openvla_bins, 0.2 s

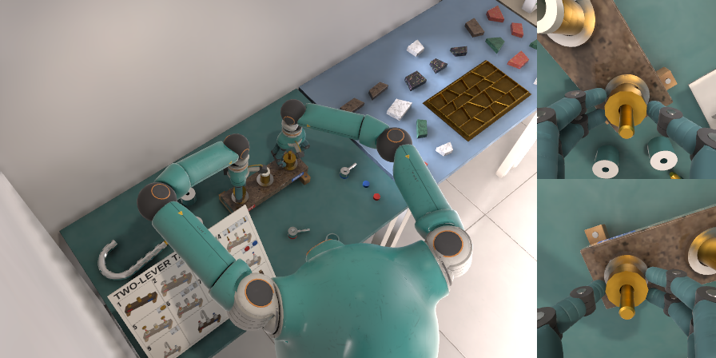R 69 -67 1739, 0 52 85, -92 34 -21, 38, tips 0 -28 145, 12 27 147, -12 26 147. L -89 36 1673, -1 53 85, 2 85 -53, 38, tips 0 28 145, 12 -28 146, -12 -27 146. Base. Camera 1545, 1 -53 -85

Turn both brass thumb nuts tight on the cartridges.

128 128 128 129 85 58 74 128 128 128 128 128 128 128 128 128 128 128 128 129 84 57 76 128 128 128 128 128 128 128 128 128 128 128 128
